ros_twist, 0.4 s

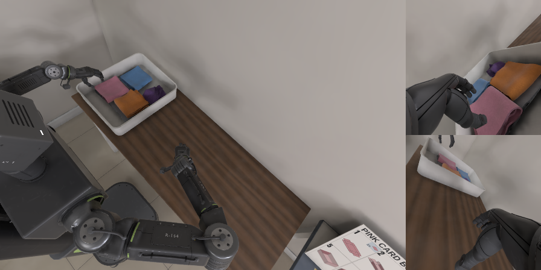R 430 -119 924, 5 5 -100, 66 75 7, 78, tips 12 -6 104, 18 85 105, 3 84 105, -10 85 102, -23 84 88. L 393 462 936, 28 -11 -95, -94 18 -29, 46, tips 13 -10 105, 18 -69 106, 3 -69 105, -11 -69 102, -23 -71 92. Base. Camera 188 -357 1828, 40 24 -89, 70 -70 13

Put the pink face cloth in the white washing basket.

right_twist: {linear: {x: 0.000, y: 0.000, z: 0.000}, angular: {x: 0.00, y: 0.00, z: 0.00}}
right_gripper: {position: 0.077}
right_thumb: {thumb_x: 0.000, thumb_y: 0.000, thumb_z: 0.000}
right_index: {index_x: 0.000, index_y: 0.000, index_z: 0.000}
right_middle: {middle_x: 0.000, middle_y: 0.000, middle_z: 0.000}
right_ring: {ring_x: 0.000, ring_y: 0.000, ring_z: 0.000}
right_little: {little_x: 0.000, little_y: 0.000, little_z: 0.000}
left_twist: {linear: {x: -0.009, y: -0.016, z: 0.068}, angular: {x: 0.05, y: 0.07, z: -0.05}}
left_gripper: {position: 0.061}
left_thumb: {thumb_x: 0.001, thumb_y: 0.015, thumb_z: 0.000}
left_index: {index_x: 0.000, index_y: -0.013, index_z: 0.000}
left_middle: {middle_x: 0.000, middle_y: -0.015, middle_z: 0.000}
left_ring: {ring_x: 0.000, ring_y: -0.015, ring_z: 0.000}
left_little: {little_x: 0.001, little_y: -0.008, little_z: -0.004}
cmd_vel: {linear: {x: 0.000, y: 0.000}, angular: {z: 0.000}}
